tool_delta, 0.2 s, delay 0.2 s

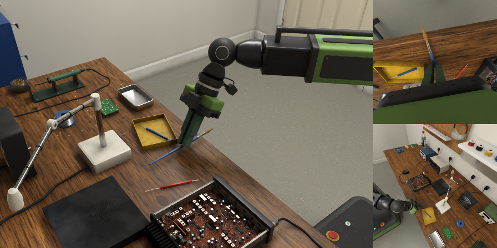R -4 640 772, -37 87 -33, 65 0 -76, 7. Camera 669, 0 60 80, 100 0 0

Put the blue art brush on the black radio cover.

R475500457500498500493
